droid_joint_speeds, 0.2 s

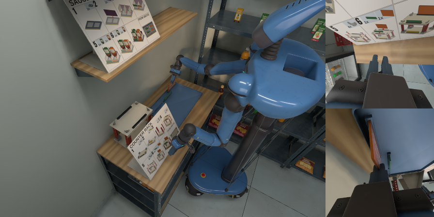R joints 12 50 39 37 -97 80, 685 -209 906, -1 62 -79, -100 -1 0, 3. L joints 48 -9 144 0 -110 -69, 297 462 957, 28 32 -90, -28 -87 -40, 12. Torso joints 660. Base. Camera 47 1003 1984, 35 -59 -73, -84 -54 2

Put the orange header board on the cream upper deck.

[0.00, 0.00, 0.00, 0.00, 0.00, 0.00, 1.00, 0.00, 0.00, 0.00, 0.00, 0.00, 0.00, 0.87, 0.000, 0.000, 0.000, 0.00]
